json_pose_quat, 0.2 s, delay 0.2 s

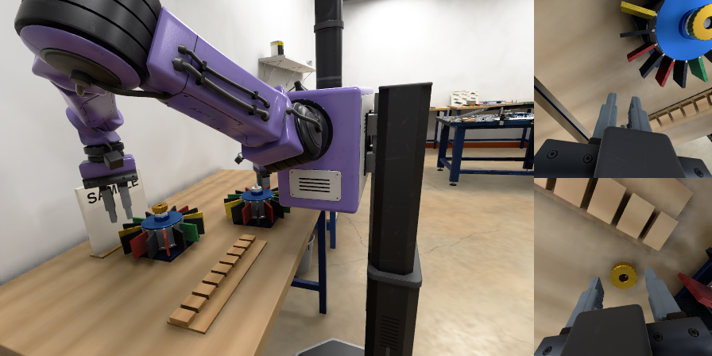R 355 -211 889, 0 0 -100, -68 73 0, 58. L 429 331 1017, 0 0 -100, -60 -80 0, 19. Base. Camera -92 664 1231, 42 -86 -29, -90 -42 -7
{"right": {"position": [0.355, -0.211, 0.889], "rotation": [0.001, -0.367, 0.930, 0.002], "gripper": 0.058}, "left": {"position": [0.429, 0.331, 1.017], "rotation": [0.001, -0.949, 0.316, -0.001], "gripper": 0.019}, "base": [0.000, 0.000, 0.000]}

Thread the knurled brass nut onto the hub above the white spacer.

{"right": {"position": [0.356, -0.211, 0.879]}}
